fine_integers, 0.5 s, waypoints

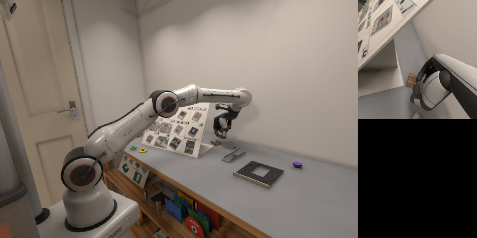R 749 -215 47, -8 11 -99, 70 71 2, 3, tips 25 49 155, 26 85 157, 9 61 105, -14 57 94, -30 56 85. Base. Camera -217 -586 419, 81 54 -23, 54 -84 -7
74861,-21509,4719,-11496,-27989,-1073,319,2471,4856,15460,2570,8461,15673,907,6149,10542,-1394,5708,9390,-2991,5557,8450,0,0,0

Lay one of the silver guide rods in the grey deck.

76060,-19815,2464,-9920,-28362,-1231,324,2460,4865,15467,2546,8404,15673,900,6158,10589,-1449,5709,9386,-2943,5564,8461,-13,6,-1
